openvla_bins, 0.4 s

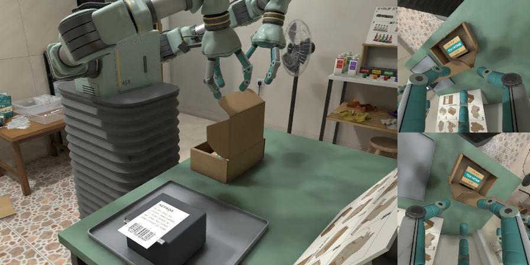R 71 -115 776, 18 83 52, 65 -50 57, 59, tips 0 -37 147, 32 18 147, -33 19 147. L 184 -159 899, -17 97 18, 64 -3 77, 58, tips 0 37 147, 32 -19 147, -32 -18 147. Base. Camera 454, 1 -93 -38

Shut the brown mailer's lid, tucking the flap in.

127 128 128 129 128 129 106 128 128 128 128 128 128 128 128 128 128 128 128 128 128 128 103 128 128 128 128 128 128 128 128 128 128 128 128
